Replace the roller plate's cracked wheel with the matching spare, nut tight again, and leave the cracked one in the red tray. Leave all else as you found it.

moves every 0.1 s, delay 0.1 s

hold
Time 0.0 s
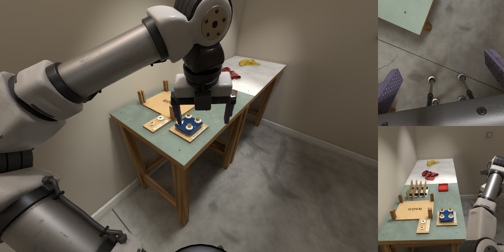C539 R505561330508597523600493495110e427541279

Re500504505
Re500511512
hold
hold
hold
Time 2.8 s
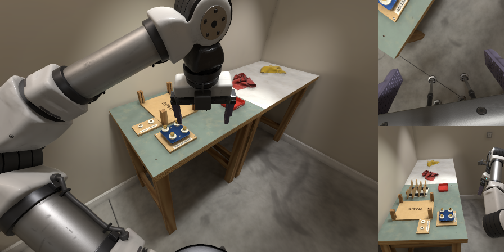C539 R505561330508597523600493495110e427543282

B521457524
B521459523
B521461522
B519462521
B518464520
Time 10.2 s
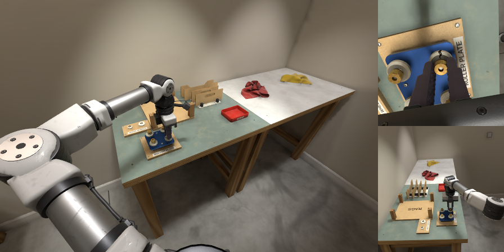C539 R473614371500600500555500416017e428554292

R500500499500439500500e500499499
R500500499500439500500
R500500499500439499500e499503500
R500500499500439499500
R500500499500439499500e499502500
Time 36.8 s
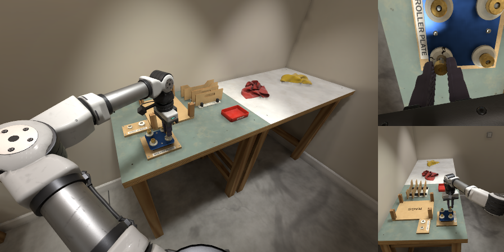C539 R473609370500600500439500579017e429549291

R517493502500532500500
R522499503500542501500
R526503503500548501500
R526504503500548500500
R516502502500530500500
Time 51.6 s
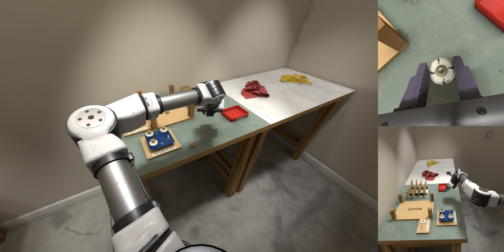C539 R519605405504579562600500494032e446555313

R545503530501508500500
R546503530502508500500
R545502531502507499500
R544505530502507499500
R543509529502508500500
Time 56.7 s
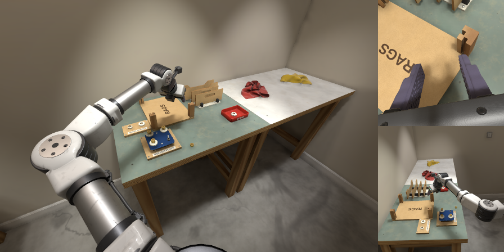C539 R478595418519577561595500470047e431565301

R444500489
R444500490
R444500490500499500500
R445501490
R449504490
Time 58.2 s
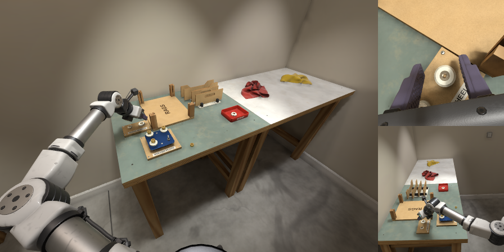C539 R433616408518578560596500470047e418581283

R500503500
R499508500
R499514499
R499517498
R499516498
R499512499
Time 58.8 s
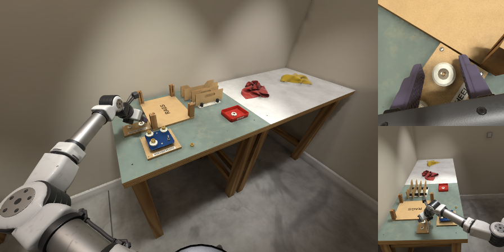C539 R433621407518578560596500470047e418584283

hold
R500501500
R500500500500500500480
hold
hold
hold
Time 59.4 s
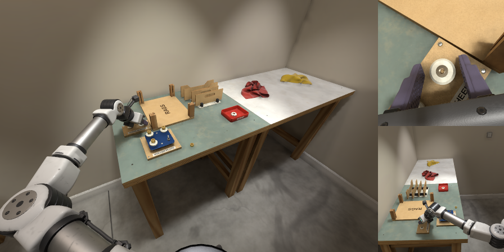C539 R433625407518578560596500470047e418585282

hold
hold
hold
R500499500500500500494
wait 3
R500495500
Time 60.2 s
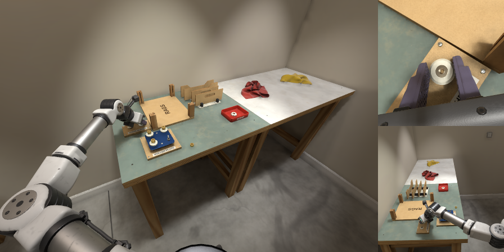C539 R433624407518578560596500470032e418585282

R500488499
R500479496500499500500
R500472490500498500500
R501469481499496500500
R503469472499494500500
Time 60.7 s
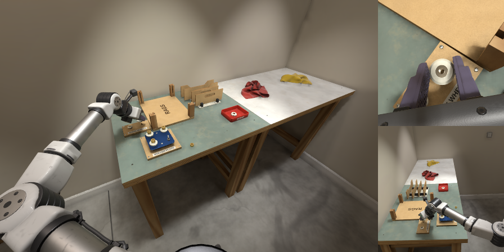C539 R433614404517578560596500473032e417581281

R511473466499492500500
R520479465499490500500
R532489469498488500500
R540498473498487499500
R543504476499487499500
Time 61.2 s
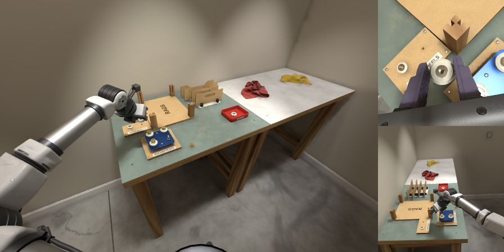C539 R443603388505579561600501491032e414568267

R543505476500486500500
R543504477501486500500
R542503478501487499500
R535504481501489499500
R527505485501491500500
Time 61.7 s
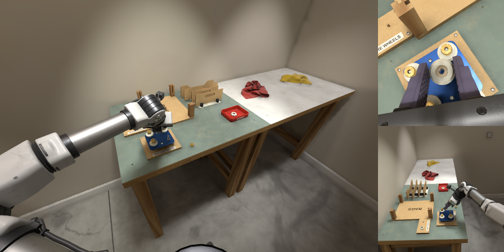C539 R464605377491578561599500513032e416558268

R516508491500495500500
R508510496500498499500
R502507499
hold
hold
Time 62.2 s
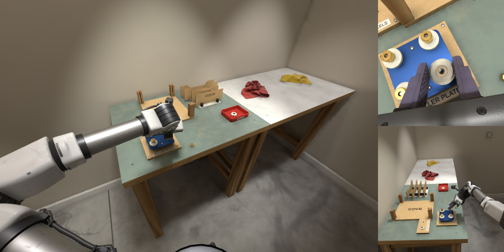C539 R472609373487578561598500522032e418557272

R501503500
R501507500
R501510500
R500512500
R500513500
R500511500
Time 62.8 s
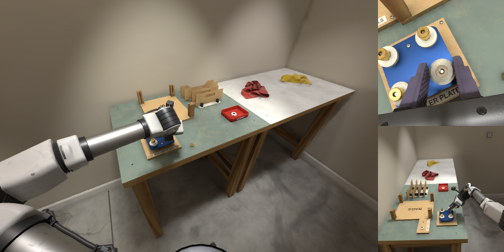C539 R472612373486578561598500522032e417559273

R500507500
Re502497501
hold
hold
R500500500500500500511
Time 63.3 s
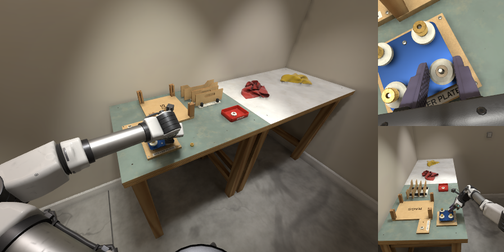C539 R472615373486578561598500522032e417559273

hold
hold
hold
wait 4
R500495500
R501488500499499500500
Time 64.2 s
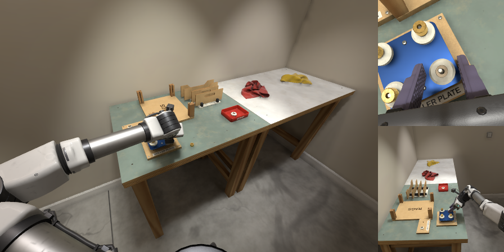C539 R472615373486578561598500522043e417559273

R503480500499497498500
R506478500497493494487
R512485499494484487500
R520495499490475481500
R527502499487467478500
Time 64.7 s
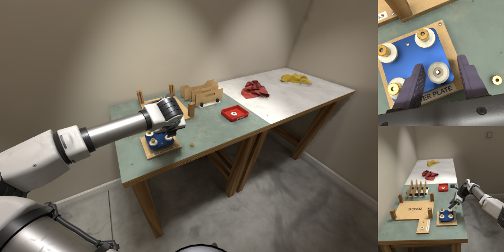C539 R475607373487582556594492534043e419556276

R530504499485462477500
R531505498485458479500
R530505498484457482500
R528507498484456485500
R525511498484456488500
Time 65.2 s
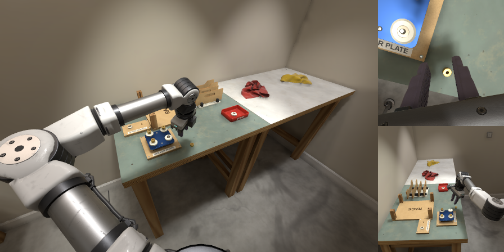C539 R490609372494597525542480588030e429556295

R519519498487458491500
R511526498490463494500
R504524498493473497500
R501517499496483499500
R501508500499492499500
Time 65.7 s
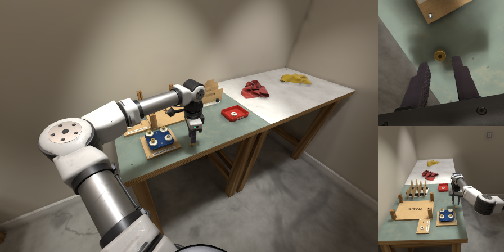C539 R499619371499600501473499596030e437559305

hold
hold
R500500500
R500501500
R500507500
R499513500
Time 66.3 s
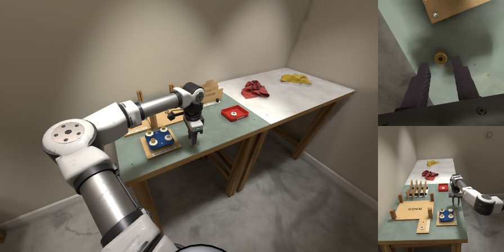C539 R499621371500600500466500594030e437559306

R499516499
R499514499
R500509500
hold
hold
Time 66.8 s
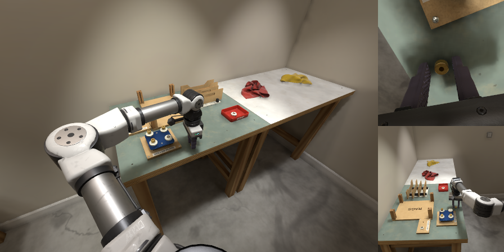C539 R499627371500600500466500594030e436562306

R500500500500500500470
hold
hold
hold
hold
hold
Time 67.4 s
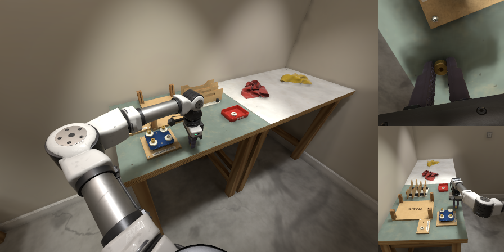C539 R499628371500600500467500594017e436563306

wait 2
R500493500
R500486500500499500500
R499473500500498500500
R497464500500497500500
R488461500500495500500
